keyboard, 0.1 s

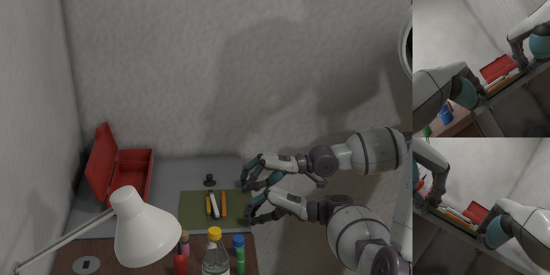R 93 1018 1579, -75 66 -5, -66 -75 -4, 0, tips 19 47 151, 30 60 154, 6 60 153. L 98 1019 1414, -74 66 16, 64 75 -15, 0, tips 21 -44 154, 30 -62 155, 6 -65 154. Base. Camera 1043, -2 47 88, 100 4 0

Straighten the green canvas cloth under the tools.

R> r2 thumb -1 -2 1 L> r1 l1 middle 0 1 1
